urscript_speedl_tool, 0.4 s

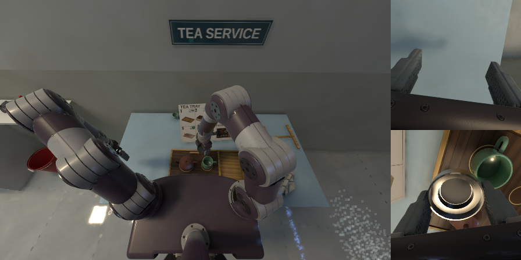R 48 737 344, 0 100 1, 48 1 -87, 73. L -439 710 280, 1 100 -1, -97 1 24, 94. Base. Head 0 57. Camera 907, 0 84 54, 100 0 0

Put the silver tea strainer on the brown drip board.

speedl(in_tool([-0.002, 0.091, 0.014, 0.00, 0.00, 0.00]), a=5) # right
rq_move(87) # right
speedl(in_tool([0.000, 0.000, 0.000, 0.00, 0.00, 0.00]), a=5) # left
rq_move(0) # left
set_base([0.000, 0.000, 0.000])
set_head([0.00, 0.00])
